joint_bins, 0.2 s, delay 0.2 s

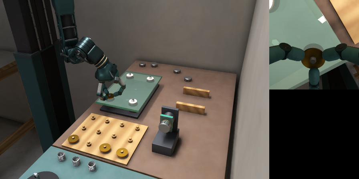R joints 40 -8 128 35 -96 129, 327 -125 58, 2 0 -100, -93 -37 -2, 32, tips 0 -26 136, 21 12 137, -20 12 136. Torso joints 744. Base. Camera 762 -924 619, -32 80 -51, 94 35 -3

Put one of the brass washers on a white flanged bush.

128 127 129 127 129 129 30 128 128 128 130 129 129 126 130 129 128 128 128 128
